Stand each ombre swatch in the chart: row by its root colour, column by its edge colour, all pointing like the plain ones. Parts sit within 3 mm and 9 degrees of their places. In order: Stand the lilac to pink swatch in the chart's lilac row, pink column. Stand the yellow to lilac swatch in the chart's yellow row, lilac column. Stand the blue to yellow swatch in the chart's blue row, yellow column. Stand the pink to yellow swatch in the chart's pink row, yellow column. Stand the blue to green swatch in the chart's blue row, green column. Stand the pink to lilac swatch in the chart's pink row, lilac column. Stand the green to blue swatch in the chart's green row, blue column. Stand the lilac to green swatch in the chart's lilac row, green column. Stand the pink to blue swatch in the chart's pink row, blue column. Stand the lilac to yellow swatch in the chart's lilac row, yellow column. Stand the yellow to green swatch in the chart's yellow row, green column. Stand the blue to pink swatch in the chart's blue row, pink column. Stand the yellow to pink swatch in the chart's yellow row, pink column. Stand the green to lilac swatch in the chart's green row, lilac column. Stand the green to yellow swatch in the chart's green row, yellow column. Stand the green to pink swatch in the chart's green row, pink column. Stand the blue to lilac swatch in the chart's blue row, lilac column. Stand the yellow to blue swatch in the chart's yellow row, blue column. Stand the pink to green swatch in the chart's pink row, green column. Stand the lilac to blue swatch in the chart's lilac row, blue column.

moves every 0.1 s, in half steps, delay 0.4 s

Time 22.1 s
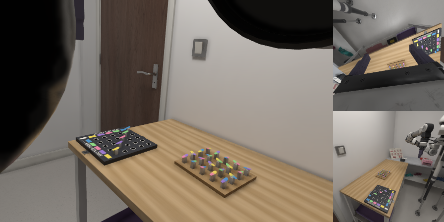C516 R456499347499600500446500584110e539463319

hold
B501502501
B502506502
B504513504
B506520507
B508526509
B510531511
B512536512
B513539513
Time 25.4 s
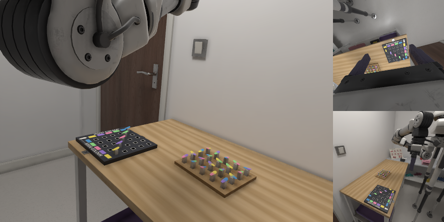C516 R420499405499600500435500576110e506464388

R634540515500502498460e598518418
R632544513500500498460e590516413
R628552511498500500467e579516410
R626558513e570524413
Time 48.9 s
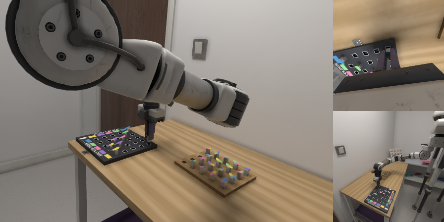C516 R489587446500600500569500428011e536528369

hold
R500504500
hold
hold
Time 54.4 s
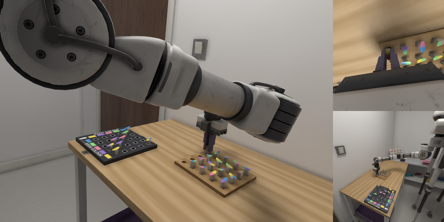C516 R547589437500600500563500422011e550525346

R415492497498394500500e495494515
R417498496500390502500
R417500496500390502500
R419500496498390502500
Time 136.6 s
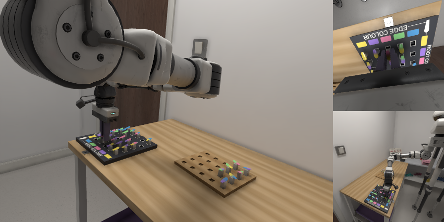C516 R448586434500600500431500572011e523517385

R500510500
R500504500
hold
hold
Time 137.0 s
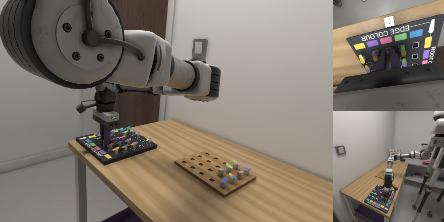C516 R448590434500600500431500572011e523519384

R500502500500500500510
hold
hold
hold
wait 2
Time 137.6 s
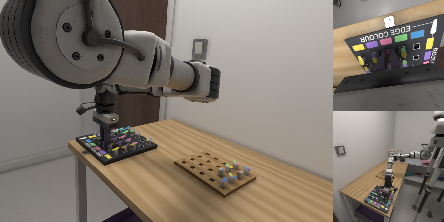C516 R448591434500600500431500572011e523519384

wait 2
R500480500
R502460500e506486499
R512452497e515484492
R529460489500502500500
R560470480
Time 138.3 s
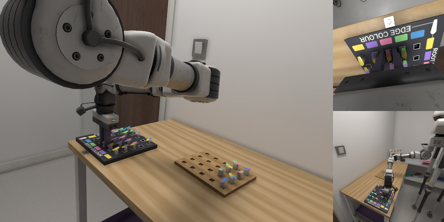C516 R448591434500600500431500572021e523519384

R588480471500502500500
R611492463500504500500
R621498460
R624500457498504500500e573496402
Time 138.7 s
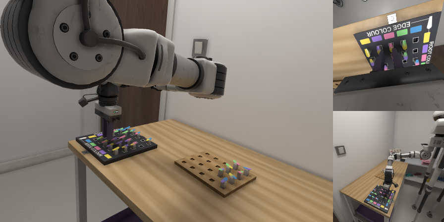C516 R452583432500600500431500572021e526516383

R624500457
R624502457498504500500
R626500457
R624500457500504498500
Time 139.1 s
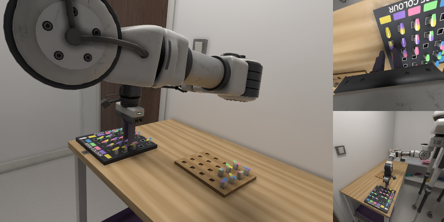C516 R474581425500600501432499574021e541513368

R625500459e532486402
R625500459500504498500e525492405
R626500457e519490408
R626500457498504500500e513488414
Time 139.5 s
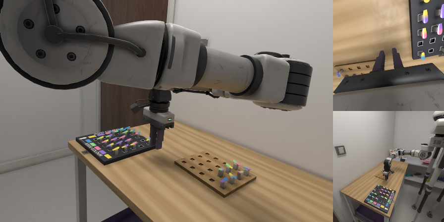C516 R500581417499600500434499575021e553511347

R623500459e508490423
R613502462500504500500
R599502468
R572506477
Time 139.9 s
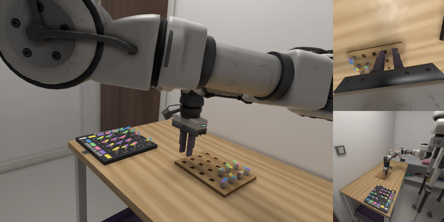C516 R525581408500600500436500577021e559509327

R543510486
R518512494
R506510497
R500506500
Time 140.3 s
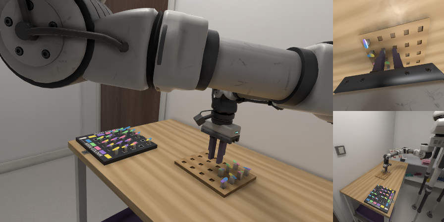C516 R547581401499600500438499578021e560507313

hold
hold
hold
hold
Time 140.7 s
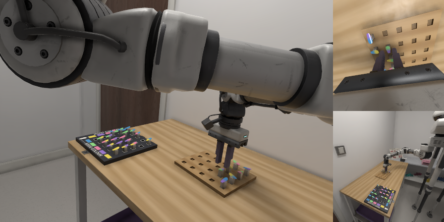C516 R551583400500600500437500578021e560508311

R500520500
R500538500
R500542500
R500530500
R500516500
hold
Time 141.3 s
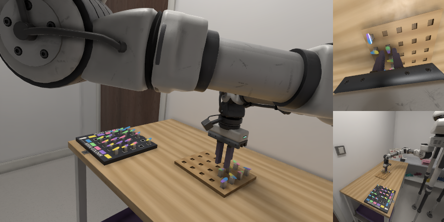C516 R551584400500600500438500578021e560508311

hold
R500500500500500500487
hold
hold
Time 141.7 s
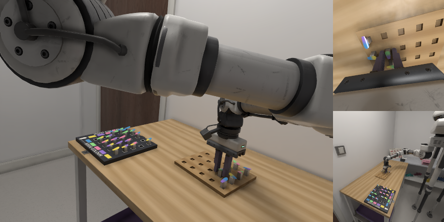C516 R551591400500600500438500578021e559511312

hold
hold
hold
hold
hold
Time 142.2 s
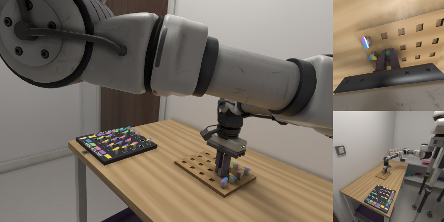C516 R551591400500600500438500578012e559512312

R500484500
R498468500500504500500
R494452505500516500500
R483448510500530500500e502484504
R460454526500554500500e501494526
R438466540500576500500
R419480552500592500500
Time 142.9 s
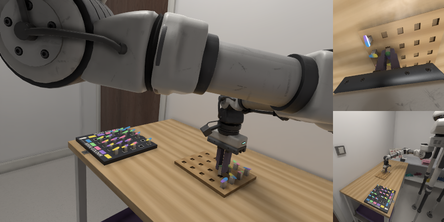C516 R551587400500600500439500579011e559510311

R411492555500600500500
R407498558500604500500
R407500558502606500500e484526580
R406500560502606500500e480528580
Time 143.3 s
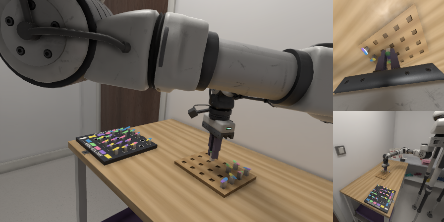C516 R542578406500600500476500597011e560508316

R405500558502604500500e474528583
R408500560500604500500
R408500560500606500500
R407500558502606500500
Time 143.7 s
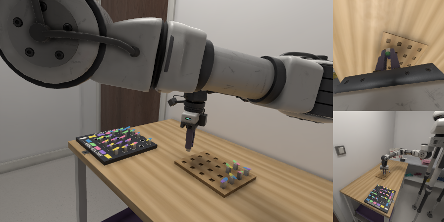C516 R523578417500600500546500589011e558511331

R407500558502606500500
R407500558502604500500
R408500560502604500500
R413502555502598500500e439524572
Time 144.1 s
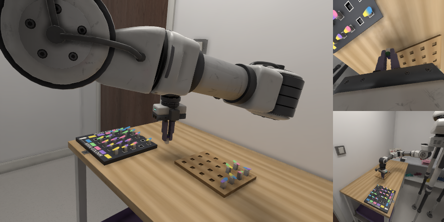C516 R506578428500600499590500544011e551516349

R424508548502590502500
R447518533502568502500
R470528519500544500500
R489534507500522500500
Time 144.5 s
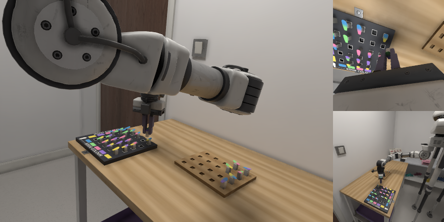C516 R485578441500600500593500464011e541520366

R496534502
R500522500
hold
R500500500
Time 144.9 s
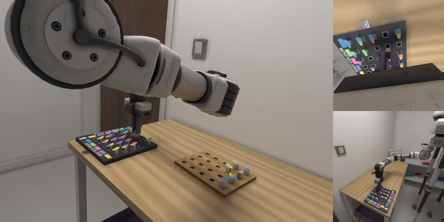C516 R475582447500600500571500429011e532524375

hold
hold
R502508500
R502514500
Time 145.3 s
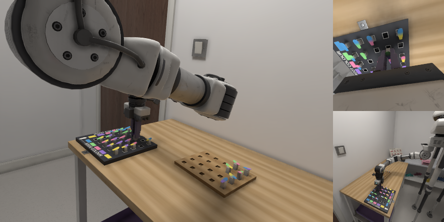C516 R475586447500600500569500428011e531527375

R502520500
R500518500
R500518500
R500516500
hold
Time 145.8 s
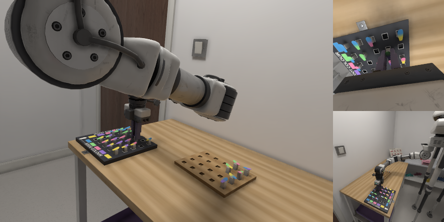C516 R476588447500600500570500428011e531527375

hold
hold
R500500500500500500510
hold
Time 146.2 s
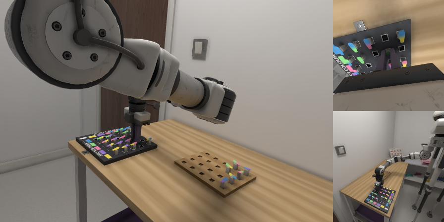C516 R475591447499600500570500428011e530529374

hold
hold
hold
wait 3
R500480500
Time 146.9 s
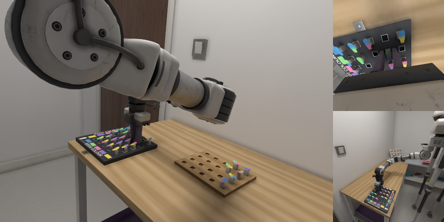C516 R475591447499600500570500428021e530529374

R502462500
R514454495500492498500
R527460485500482500500
R555470472500468500500
R582480460500456500500
R603492449498448500500
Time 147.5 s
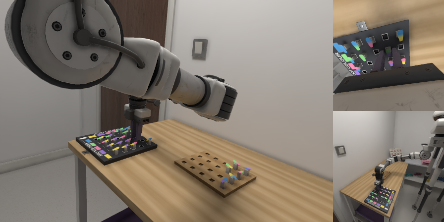C516 R476588447500600500570500428021e531527375

R613498446498446500500e560488416
R615500444498444500500e555492410
R615500442500444500500
R615500442500444500500
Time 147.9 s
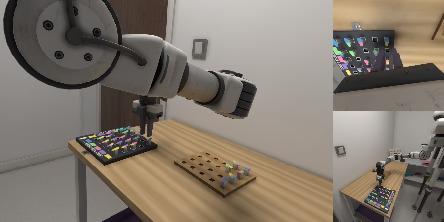C516 R488581440500600501585500448021e539523368

R615500444498444498500
R615502444498442498500
R615500444498444500500
R615500444500444500500e518488420
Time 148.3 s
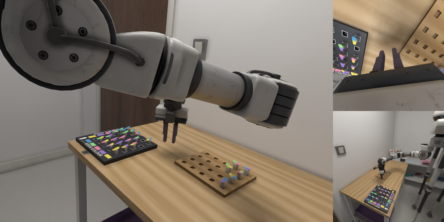C516 R512581429499600501599501484021e550520350

R613500444500444500500
R607502447500446500500
R594502454498450500500
R567504467500462500500
